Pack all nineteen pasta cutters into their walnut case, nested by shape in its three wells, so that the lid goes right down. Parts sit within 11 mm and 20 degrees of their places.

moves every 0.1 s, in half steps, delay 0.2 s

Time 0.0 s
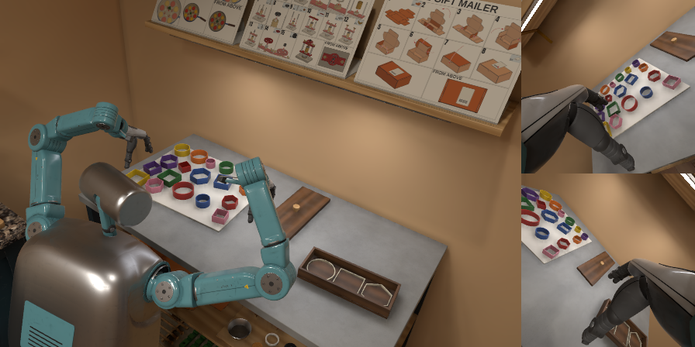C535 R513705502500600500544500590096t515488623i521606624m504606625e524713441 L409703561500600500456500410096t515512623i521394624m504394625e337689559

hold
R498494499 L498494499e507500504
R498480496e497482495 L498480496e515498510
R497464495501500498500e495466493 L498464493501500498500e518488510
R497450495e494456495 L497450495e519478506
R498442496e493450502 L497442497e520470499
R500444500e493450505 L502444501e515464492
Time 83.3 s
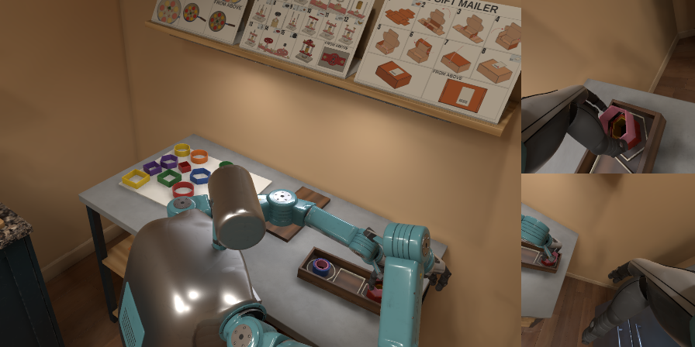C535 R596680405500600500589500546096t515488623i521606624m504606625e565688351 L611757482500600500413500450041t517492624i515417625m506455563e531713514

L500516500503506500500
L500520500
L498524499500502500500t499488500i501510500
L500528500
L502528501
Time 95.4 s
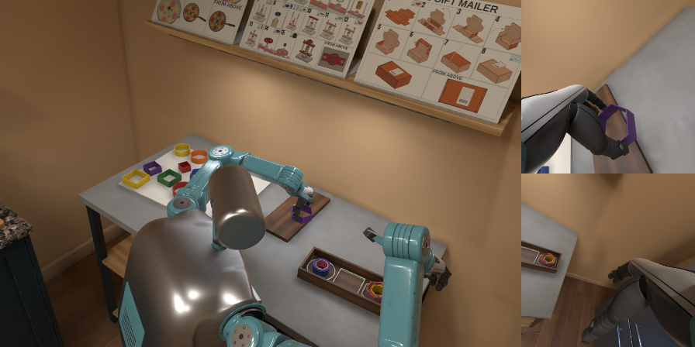C535 R596680405500600500589500546096t515488623i521606624m504606625e565688351 L558749552499600499444499417046t516495625i515412625m507455563e484711572

L573500410498522499500
L573500410498522499500
L572500409500522500500e571494443
L570500408501522498500e568492437
L570500408500522497500e564494433
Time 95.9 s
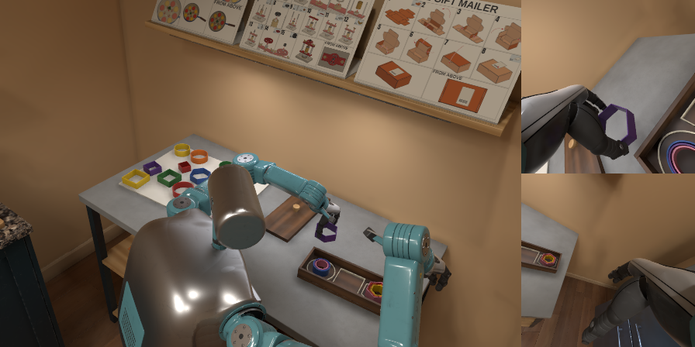C535 R596680405500600500589500546096t515488623i521606624m504606625e565688351 L577750528498600500428499430046t516495625i515412625m507455563e506710559

L570500408498522499500e559498430
L569500406498522499500e556498424
L569500406500520497500e551498417
L568500408500518497500e549498410
L565502408500514500500e545500401
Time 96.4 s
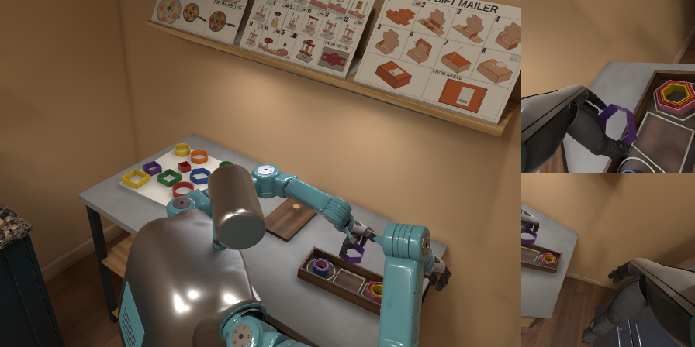C535 R596680405500600500589500546096t515488623i521606624m504606625e565688351 L596750504499600500416499445046t516495625i515412625m507455563e521709539

L564506412500510500500e537502397
L552518429e525508410
L535530451500502497500
L520532475
L509526489
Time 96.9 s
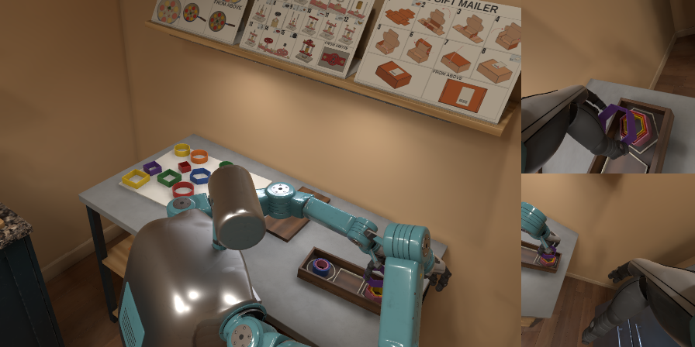C535 R596679405500600500589500546096t515488623i521606624m504606625e565688351 L610753484498600500412498452046t516495625i515412625m507455563e530710516

L503516497
L500510500
hold
hold
hold
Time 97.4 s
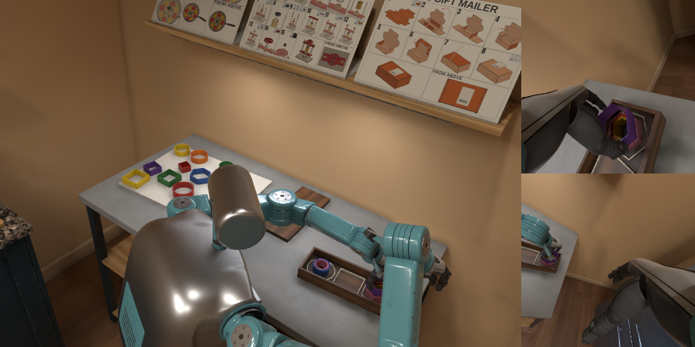C535 R596680405500600500589500546096t515488623i521606624m504606625e565688351 L611757482499600500412499452046t516495625i515412625m507455563e530713514

L500504500
L500510500
L500514500501502498500
L500516500t499489500i502511500
L500520500
L501524498500498500500
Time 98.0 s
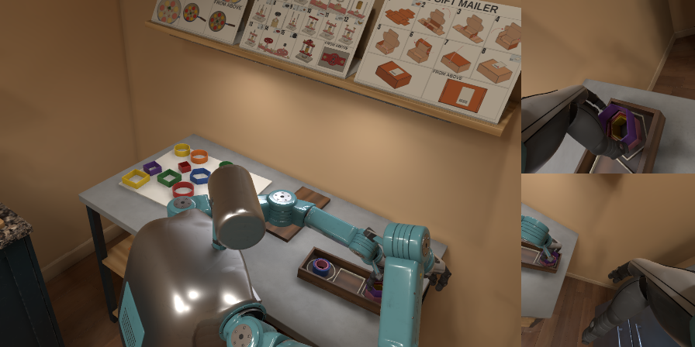C535 R596680405500600500589500546096t515488623i521606624m504606625e565688351 L611759482499600501412500453046t516495625i515412625m507455563e530714514

L501526498
L498528499
L498522499
L500514500
L500506500
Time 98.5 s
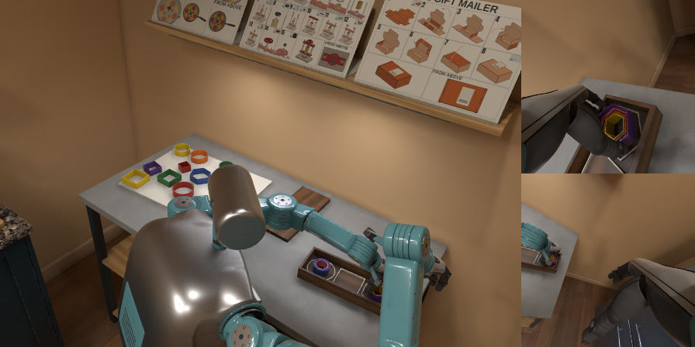C535 R596680405500600500589500546096t515488623i521606624m504606625e565688351 L611766482499600501412500452046t514495625i516412626m507455563e530718514

hold
Lt502489500i500511500
hold
hold
Lt500495500i500506500
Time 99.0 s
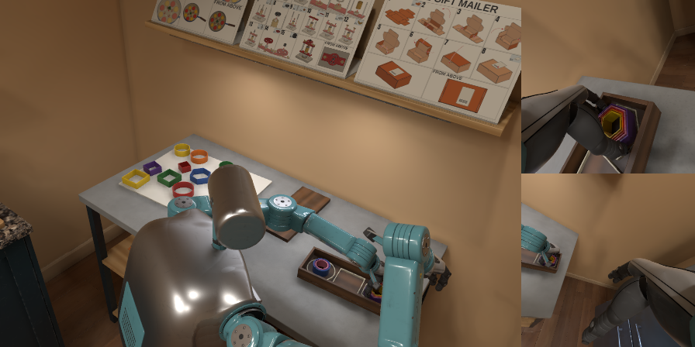C535 R596680405500600500589500546096t515488623i521606624m504606625e565688351 L611767482500600501412500452046t515495625i516412625m507455563e530718514

L500502500500498500500t499500500i501500500
Lt499501500i500499500
L500500500500500500500t499501500i500498500
Lt499502500i500498500
L500496500t499503500i500497500
L500488500t500506500i500494500m500501504
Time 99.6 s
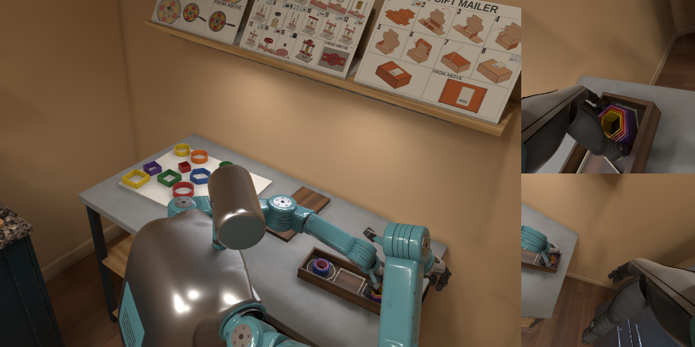C535 R596680405500600500589500546096t515488623i521606624m504606625e565688351 L611767482500600501413500451050t515497624i516410625m507455563e530719514

L500478500t501504500m500501506
L500464500t501503500
L500452500m500500506e497468500
L500456500m500500506
L500470500i499500500
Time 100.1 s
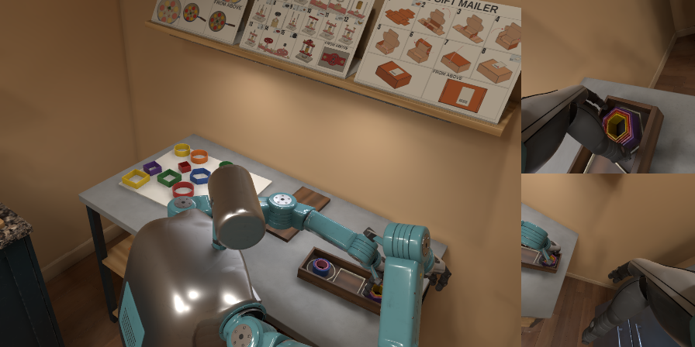C535 R596680405500600500589500546096t515488623i521606624m504606625e565688351 L611760482500600500413500451058t515503624i516404625m507456569e530714514

L500486500
hold
hold
L500500500498500499500
hold
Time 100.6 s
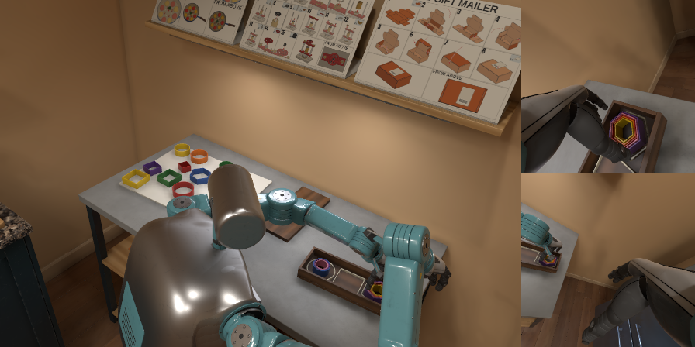C535 R596680405500600500589500546096t515488623i521606624m504606625e565688351 L611756482500600501413500451058t515503624i515404625m507456574e530712514

hold
L497490503t500495500i500505500
L494482510t500489500i500511500
L481478531500498500500t500488500i500511500
L464482553500496500500t500497500i500502500
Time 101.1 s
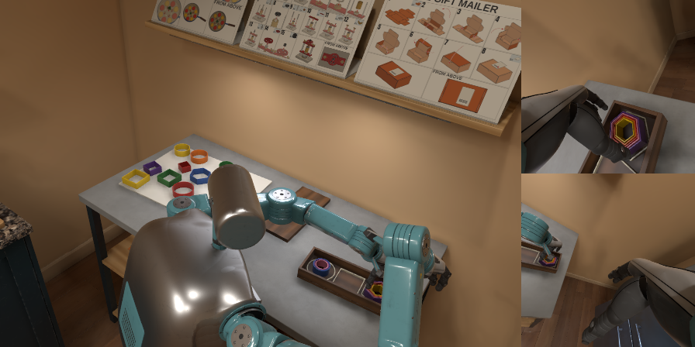C535 R596680405500600500589500546096t515488623i521606624m504606625e565688351 L611754483500600500413500451051t515498625i515409625m507456574e530711515

L448490577500492500500t500493500i501506500m500500498
L439496590500488503500t500498500i500502500m500500501e464496599
L434500596500482503500t500497500i500504500m499500500e457496595
L433500598499478502500t500501500i500499500m500500501e452498588
L431500597499476502500t500501500i500499500e449500583
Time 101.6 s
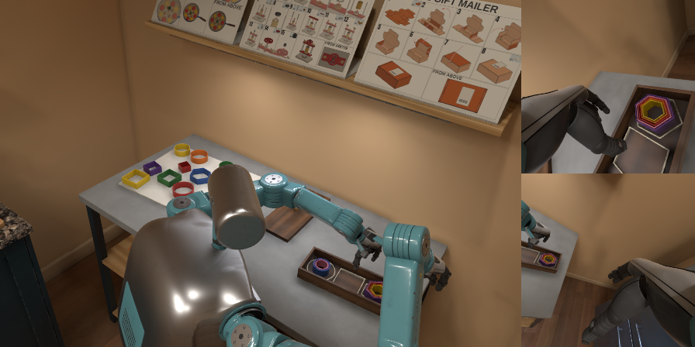C535 R596680405500600500589500546096t515488623i521606624m504606625e565688351 L597752502500600500417500444039t515490625i515417625m506456574e522710538

L430502598500476503500e446502577
L430502598500474503500e440500572
L430500595502474501500t500499500
L428500594502474501500
L428502594500476503500
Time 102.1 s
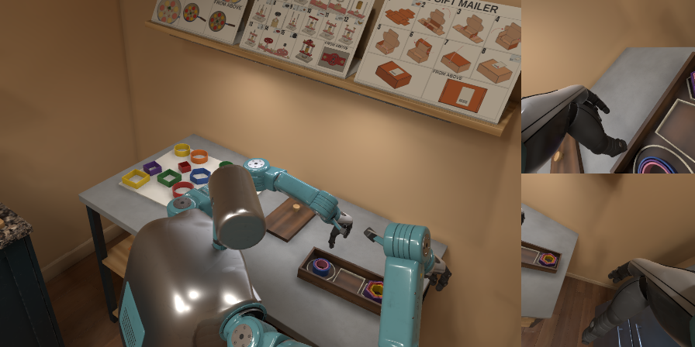C535 R596679405500600500589500546096t515488623i521606624m504606625e565688351 L579751527501600500431500427040t515491625i515416625m507456574e507710558

L427502595499474502500
L424500593500474500500e424502548
L424498590502474501500e419498544
L424500587500476503500e417498537
L424500587499476502500
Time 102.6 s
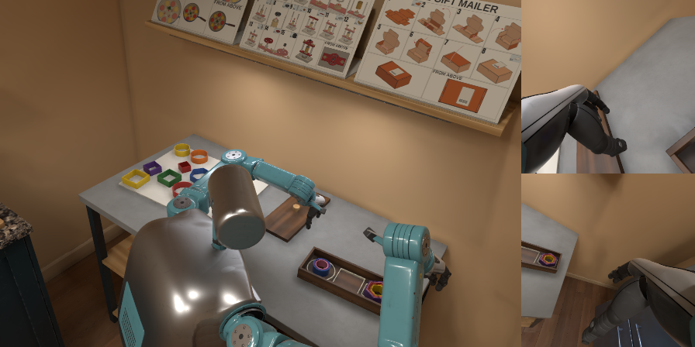C535 R596680405500600500589500546096t515488623i521606624m504606625e565688351 L560752551501600500450500414039t515490625i515416625m507456574e487712571

L421500587500476500500
L419500586502474501500
L418500585502474501500
L415500582502476501500
L413500581500476500500
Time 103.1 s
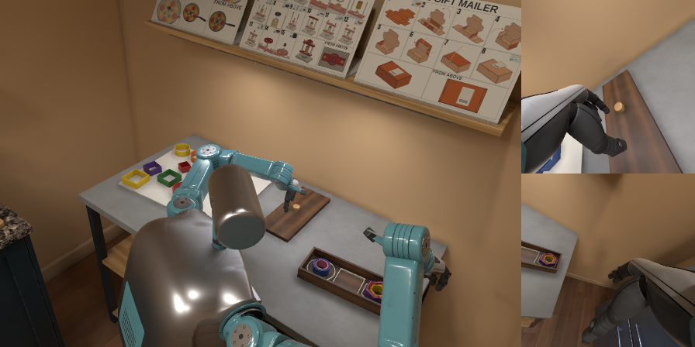C535 R596680405500600500589500546096t515488623i521606624m504606625e565688351 L539752574500600500470500405039t515490625i515416625m507456574e464713578

L413500578499474502500
L413500578499474502500
L411500577502476501500
L410500575502476501500
L408500574500474500500
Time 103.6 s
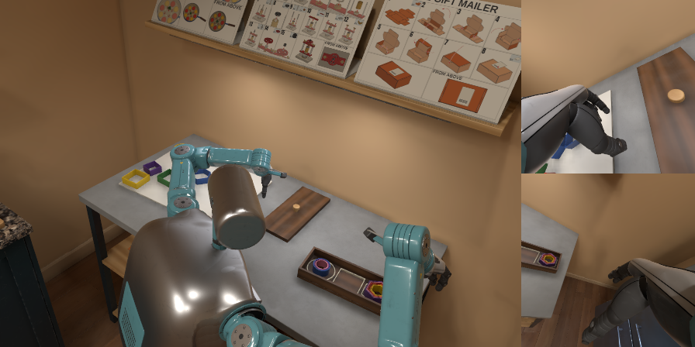C535 R596680405500600500589500546096t515488623i521606624m504606625e565688351 L516752594500600500492500400039t515490625i515416625m507456574e441715577

L407500573500474500500
L405500571502476501500
L405500569502476501500
L404500567500474500500
L404500567500474500500e455506479
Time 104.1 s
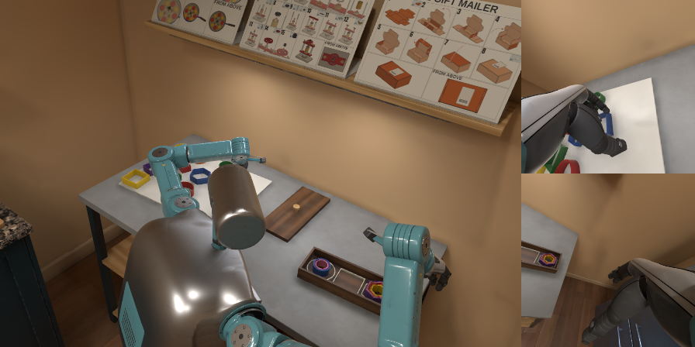C535 R596680405500600500589500546096t515488623i521606624m504606625e565688351 L491752613500600500514500401039t515490625i515416625m507456574e424714571

L402500566502476501500e462510483
L402500566502476501500
L402500563501476498500
L401502562500476500500
L401500562502476501500
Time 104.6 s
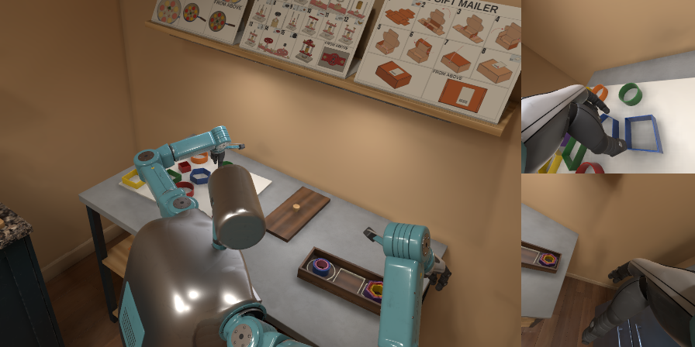C535 R596679405500600500589500546096t515488623i521606624m504606625e565688351 L465752630500600499536499407039t515490625i515416625m507456574e414716566

L401500562502478501500
L401500562502482501500
L403506559502486501500
L425526546502490501500
L450544530
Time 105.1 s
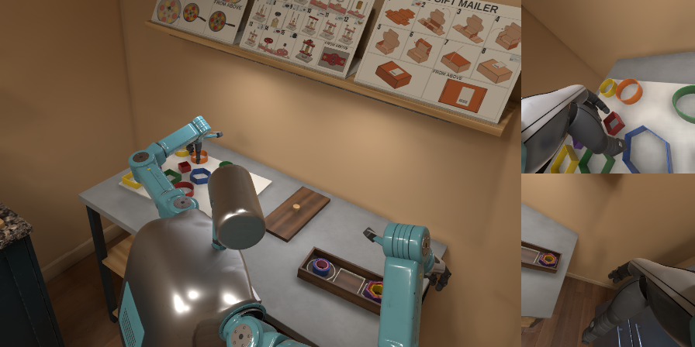C535 R596680405500600500589500546096t515488623i521606624m504606625e565688351 L439752646500600499552499415039t515490625i515416625m507456574e412715564

L476544516
L490532505
L500516500e497506497
Le498508499
hold
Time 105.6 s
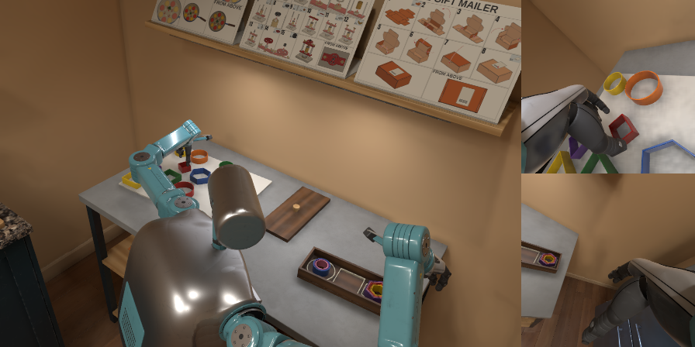C535 R596680405500600500589500546096t515488623i521606624m504606625e565688351 L432761650500600500554500416039t515490625i515416625m507456574e412715564

hold
hold
L500520500t500496500i500505500
L500538500500498500500t500490500i500511500
L500536500t500489500i500512500
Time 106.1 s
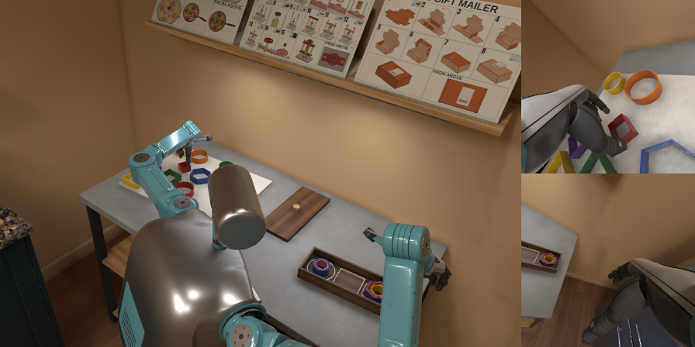C535 R596680405500600500589500546096t515488623i521606624m504606625e565688351 L433762650500600500554500416038t515490625i515417626m507456574e411716564

L500522500t500490500i500512500
L500510500t500492500i500506500
Lt500499499i500503499
Lt501496498i501507498m500500498
Lt501492498i502511498m500500497
hold
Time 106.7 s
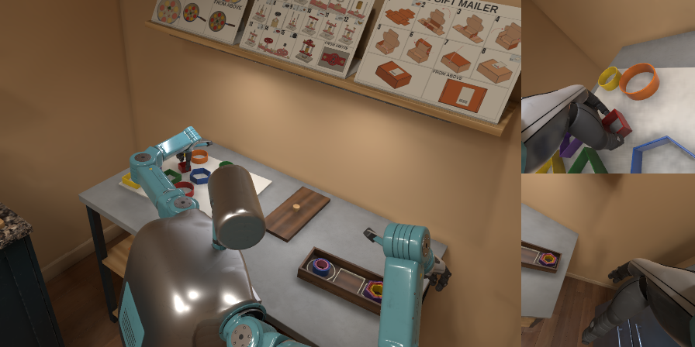C535 R596680405500600500589500546096t515488623i521606624m504606625e565688351 L433767650500600500555500416025t515481625i515427626m507456574e412716564

Lt501490499m500500497
Li501510498m500500497
L500496500m500500497
L500486500m500500497
L500468500
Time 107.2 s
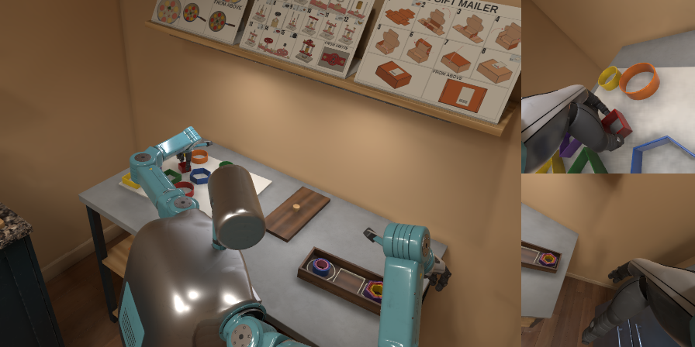C535 R596680405500600500589500546096t515488623i521606624m504606625e565688351 L432767650500600500555500416024t515481624i516428625m507456569e412716564

L500444500t501489498m500500497
L511428494500504500500
L530420481500508500500m500500497
L554434465500514500500
L578466451500522500500
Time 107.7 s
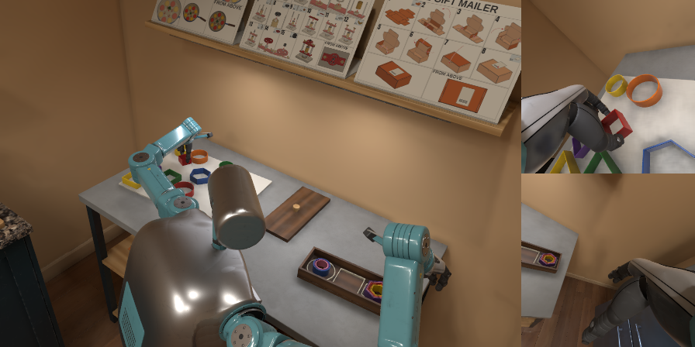C535 R596680405500600500589500546096t515488623i521606624m504606625e565688351 L435753648500600500552500415024t515481624i516428625m507456565e412715564

L590492443500530500500m500499499e494506498
L592500440498536499500
L590502440498538499500
L590504440497540500500
L590502440497540500500
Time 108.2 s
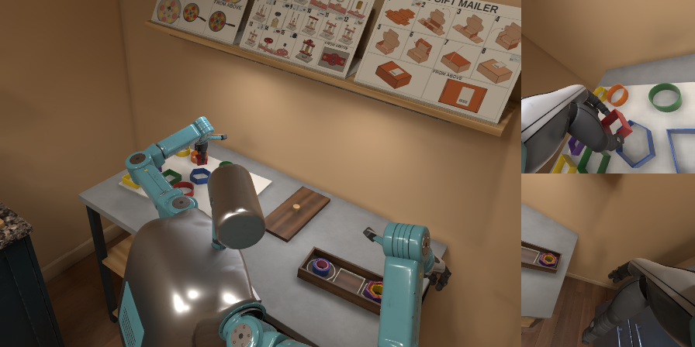C535 R596680405500600500589500546096t515488623i521606624m504606625e565688351 L457748634500600501528501404025t515481624i516428625m507455563e410716563

L588502439498540499500
L587502440498540499500
L585502439498540499500
L585500439498540499500
L585500436498540499500e525504517
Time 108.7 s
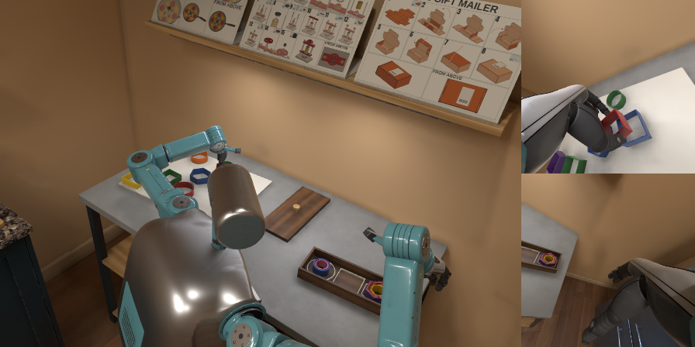C535 R596680405500600500589500546096t515488623i521606624m504606625e565688351 L480749619500600500492500400025t515481624i516428625m507455563e412715564

L584500435500538500500
L582502434500538500500
L579500434498540499500
L579500434498540499500
L579500431500540500500
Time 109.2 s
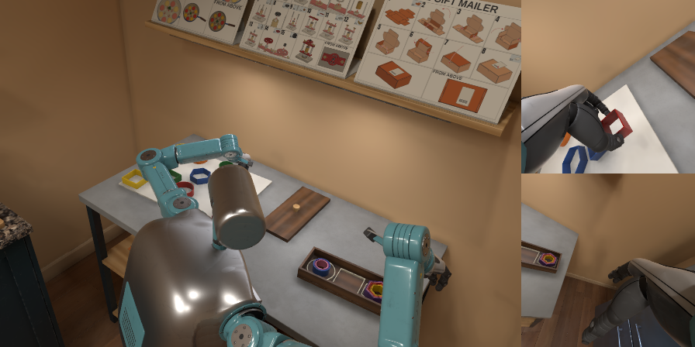C535 R596680405500600500589500546096t515488623i521606624m504606625e565688351 L502749602500600500458500409025t515481624i516428625m507455563e420715569

L579502428500540500500
L576502428497538500500
L575500427497538500500
L575500427500540500500
L573500426500540500500e561492516
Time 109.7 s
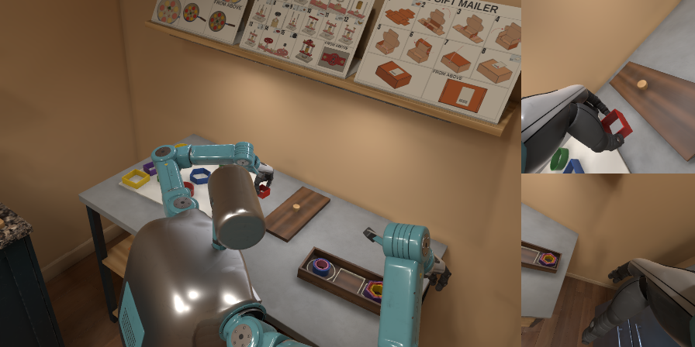C535 R596680405500600500589500546096t515488623i521606624m504606625e565688351 L522749583499600500429499430025t515481624i516428625m507455563e433714575

L572502424498540499500e565488511
L570500423498538499500
L569502422498538499500
L568500419500540500500
L567500418500540500500
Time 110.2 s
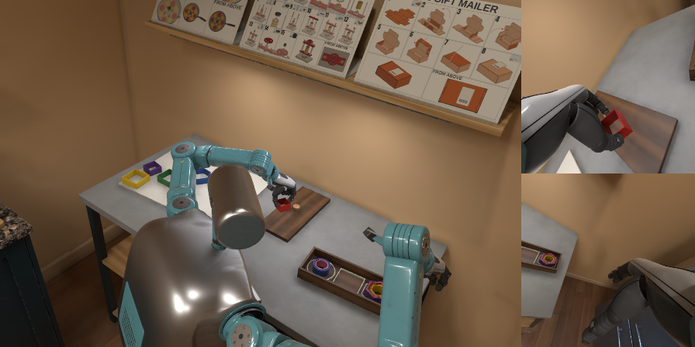C535 R596680405500600500589500546096t515488623i521606624m504606625e565688351 L541749563499600500409499459025t515481624i516428625m507455563e451713578

L564500418498540499500
L564502418498540499500e573496492
L563500417500538500500e577494488
L563500417501538498500e580496482
L562500414500540497500e579498476
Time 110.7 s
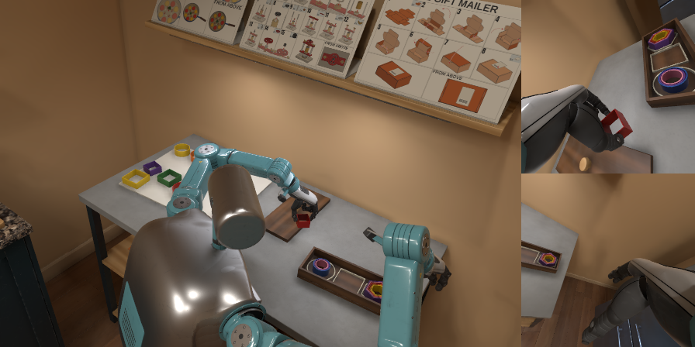C535 R596680405500600500589500546096t515488623i521606624m504606625e565688351 L558749542499600500400499494025t515481624i516428625m507455563e471712576

L560500414498540499500
L558500413498538499500
L558502413500538500500
L559502411500538500500
L561500410498534499500
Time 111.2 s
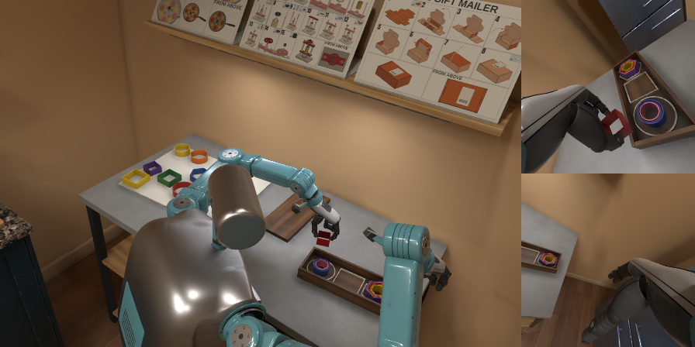C535 R596680405500600500589500546096t515488623i521606624m504606625e565688351 L574750519499600501404499529025t515481624i516428625m507455563e493712568

L560500407498528499500e578496438
L554508414501520498500
L545522430501512498500
L530532454
L514532478498502499500
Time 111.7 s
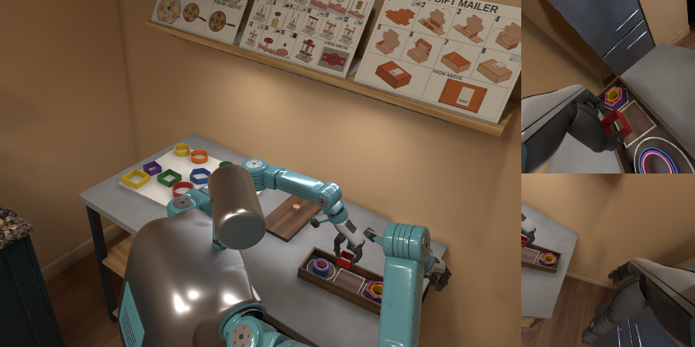C535 R596680405500600500589500546096t515488623i521606624m504606625e565688351 L588752497499600501413499550025t515481624i516428625m507455563e512713553

L505524494
L501514498
L500508500
Lt502490499i500510498
hold
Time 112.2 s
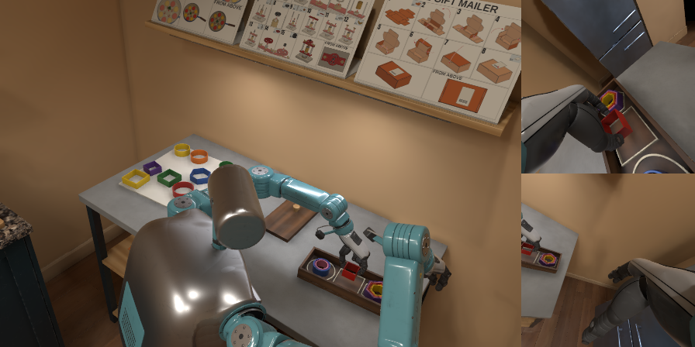C535 R596680405500600500589500546096t515488623i521606624m504606625e565688351 L590757494500600501414499550025t515481624i516428625m507455563e514716551

L500500500
hold
hold
L500506500
L500512500
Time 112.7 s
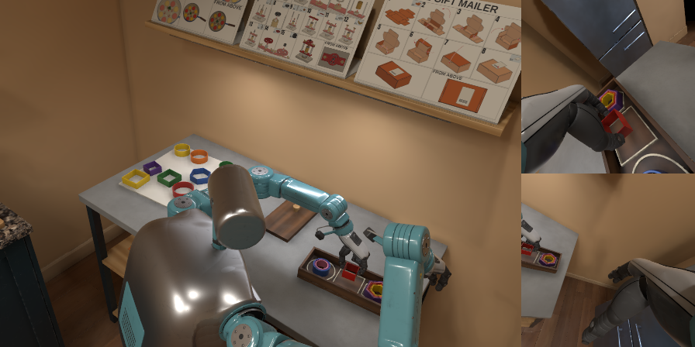C535 R596680405500600500589500546096t515488623i521606624m504606625e565688351 L590757494500600501414499550025t517481624i514428625m507455563e514716551

L501524498500504500500t500490498i502510498
L501532498501506498500
L501534498
L500530500
L500522500
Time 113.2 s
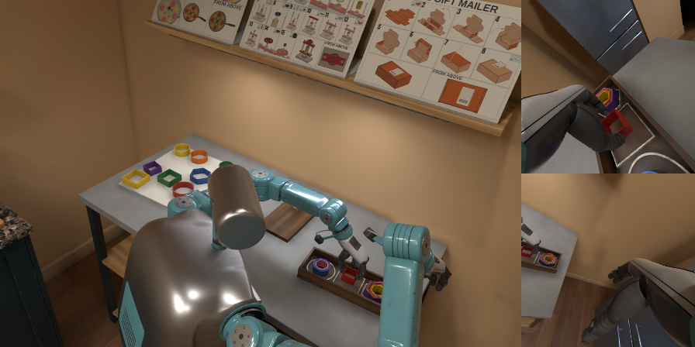C535 R596680405500600500589500546096t515488623i521606624m504606625e565688351 L591763494500600501415500553025t517481624i515428625m507455563e514720551

L500516500t499490498
hold
hold
L500500500500502500500
hold
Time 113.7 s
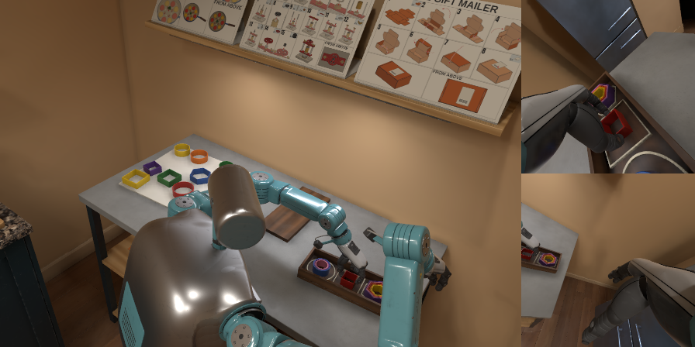C535 R596680405500600500589500546096t515488623i521606624m504606625e565688351 L591767494500600501415500553025t515482624i515429625m507455563e513722551

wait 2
L500500500500498500500t500495499i500505499
Lt501500500i500501500
Lt500501500i500499500
L500498500t500501500i500498500
L500488500500502500500t500502500i500498500e497488503
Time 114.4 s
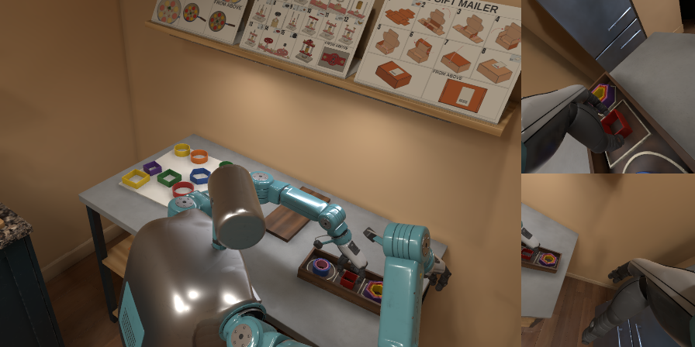C535 R596680405500600500589500546096t515488623i521606624m504606625e565688351 L591767494500600501415500553027t515483624i515428625m507455563e513722551

L499476502t500503500i500497500e500480503
L497454503500500500500t500508500i500490500m500501504
L492436506t500510500i500487500m500502507
L471438530500498500500t500508500m500502508
L447452557500496500500m500500506
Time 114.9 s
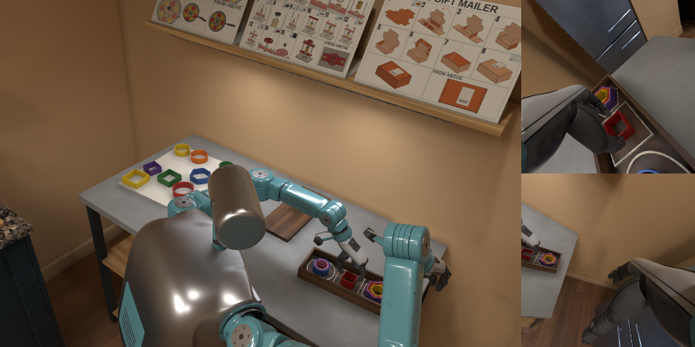C535 R596680405500600500589500546096t515488623i521606624m504606625e565688351 L590760494501600501415500553035t515488624i515421625m507456565e513716552

L428476576499496502500m500499504
L422490580499494502500m500499503e418496566
L419500580500494500500e406498564
L416500581500494500500
L413502578500494503500
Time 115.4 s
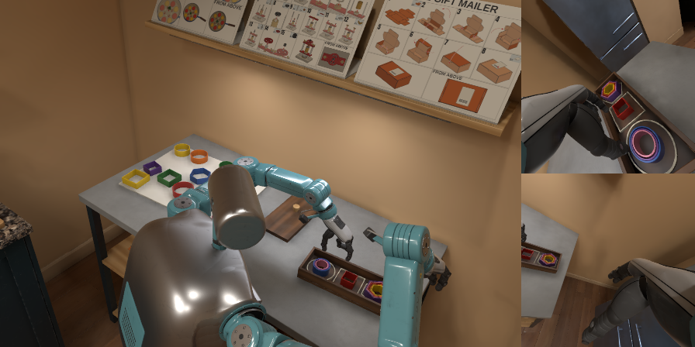C535 R596680405500600500589500546096t515488623i521606624m504606625e565688351 L575751510501600501413500550045t515494624i515413625m507456573e494714568

L413502578500494503500
L413502575499494502500
L408502574499494502500
L407500570500494503500
L405500566500494503500
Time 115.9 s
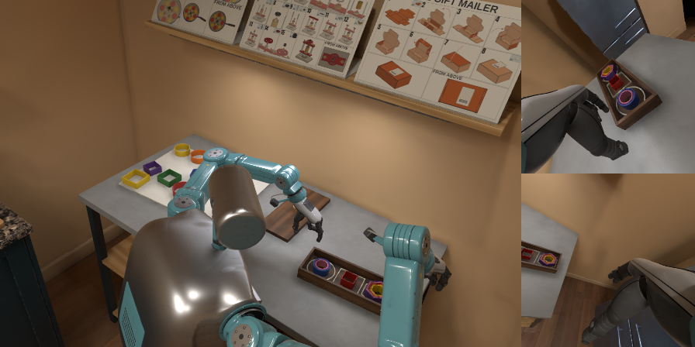C535 R596680405500600500589500546096t515488623i521606624m504606625e565688351 L552752530501600500411501545045t515494624i515413625m507456574e465716578

L404502564499494502500
L401502562499494502500
L399500558500492503500
L399500555500494503500
L397500554500494500500
